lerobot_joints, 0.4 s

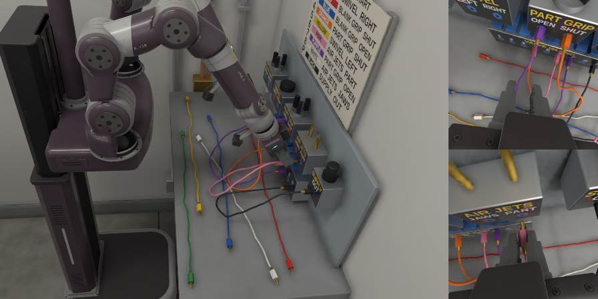R joints 2 -1 58 89 -61 -2 59, 522 -196 181, 58 1 -81, 1 -100 0, 15. L joints -40 18 16 109 -54 30 92, 441 -9 220, 47 14 -87, 12 -99 -9, 24. Torso joints 784. Base. Camera 175 -955 888, 16 74 -65, 99 -13 9
{"right_j1.pos": 1.5, "right_j2.pos": -1.3, "right_j3.pos": 57.8, "right_j4.pos": 88.7, "right_j5.pos": -60.6, "right_j6.pos": -1.6, "right_j7.pos": 58.9, "right_grip.pos": 15, "left_j1.pos": -39.7, "left_j2.pos": 18.2, "left_j3.pos": 15.6, "left_j4.pos": 109.4, "left_j5.pos": -54.0, "left_j6.pos": 30.4, "left_j7.pos": 91.6, "left_grip.pos": 25, "t1.pos": 784.5, "forward.pos": 0.0, "left.pos": 0.0, "turn_left.pos": 0.0}

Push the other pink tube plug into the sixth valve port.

{"right_j1.pos": 2.6, "right_j2.pos": 4.8, "right_j3.pos": 47.8, "right_j4.pos": 94.5, "right_j5.pos": -63.1, "right_j6.pos": -3.5, "right_j7.pos": 58.6, "right_grip.pos": 0, "left_j1.pos": -39.7, "left_j2.pos": 18.3, "left_j3.pos": 15.6, "left_j4.pos": 109.3, "left_j5.pos": -53.9, "left_j6.pos": 30.5, "left_j7.pos": 91.5, "left_grip.pos": 25, "t1.pos": 784.5, "forward.pos": 0.2, "left.pos": 0.0, "turn_left.pos": 0.0}
